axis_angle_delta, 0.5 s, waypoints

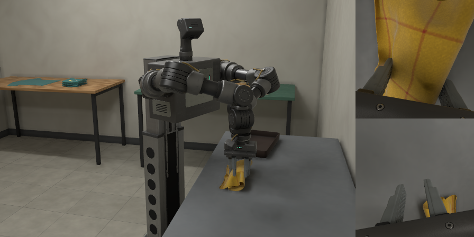R 560 -307 931, 0 0 -100, -91 -41 0, 30. L 424 -92 826, 0 1 -100, 91 41 0, 64. Base. Camera 1252 -1425 1487, -64 72 -26, 75 66 -2

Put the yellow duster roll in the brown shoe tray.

right position: 0.0 0.0 0.0
left position: 0.3 5.7 7.9; rotation: -0.01 -0.06 -1.00 4.7; gripper: 5.4
base: 0.0 0.0 0.0
